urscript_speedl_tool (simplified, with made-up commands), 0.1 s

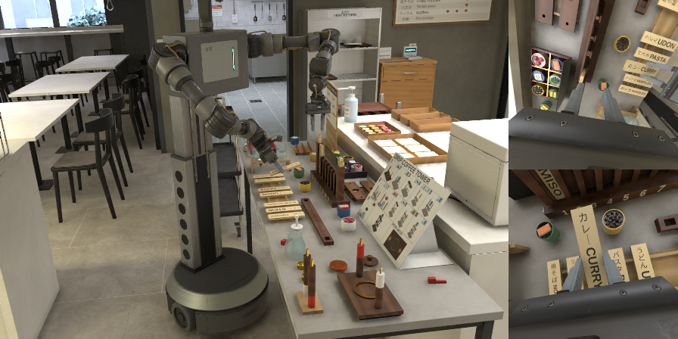R 100 756 2054, 56 82 10, 16 2 -99, 35. L 278 584 2122, 0 100 -1, -99 0 -17, 34. Base. Camera 855, -1 35 94, 100 3 0

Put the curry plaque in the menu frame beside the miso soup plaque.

right: speedl(in_tool([0.156, 0.046, 0.018, 0.08, 0.70, -0.03]), a=5)
right: rq_move(196)
left: speedl(in_tool([0.155, 0.093, -0.152, 0.00, 0.04, -0.16]), a=5)
left: rq_move(176)
set_base([0.000, 0.000, 0.00])
